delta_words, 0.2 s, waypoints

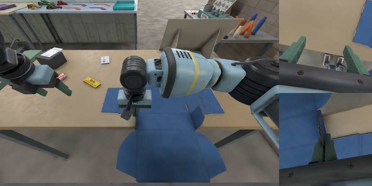R -16 387 227, -1 100 0, -100 -1 1, 2. L -301 286 254, 0 96 26, 100 -1 1, 80. Base. Head 0 49. Camera 1258, 0 75 66, 100 0 0

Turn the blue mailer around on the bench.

R left 4 away 31 cw 8 close 2 L right 0 B500500500 E500500
